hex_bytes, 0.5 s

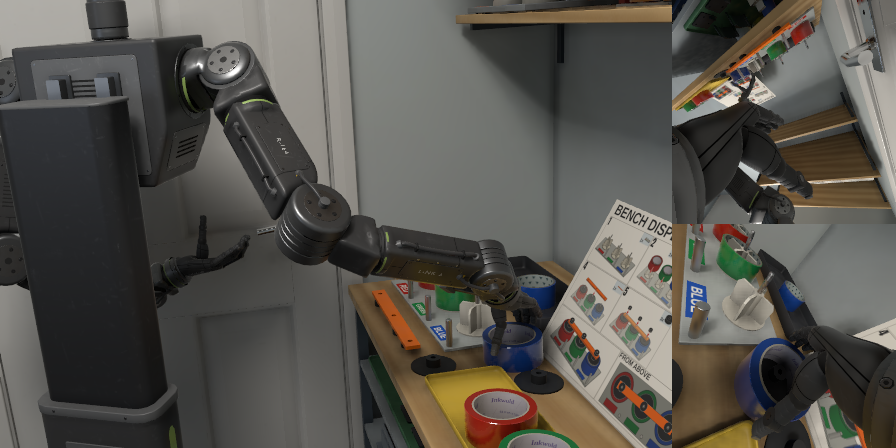R 264 562 1218, 5 100 8, 56 -9 82, 81, tips 13 -22 96, 18 102 97, 3 102 98, -10 103 95, -23 97 79. L -256 402 1472, 46 -88 16, -88 -41 25, 81, tips 13 10 103, 18 -89 104, 3 -90 105, -11 -90 102, -24 -88 86. Base. Camera 607, -2 27 96, 100 7 0

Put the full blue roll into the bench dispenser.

8008008008008008000007FE8A085D80275A85E80076185D80176185D80875488F800800800800800800000800800800800800800800800800800800800800800800800800800
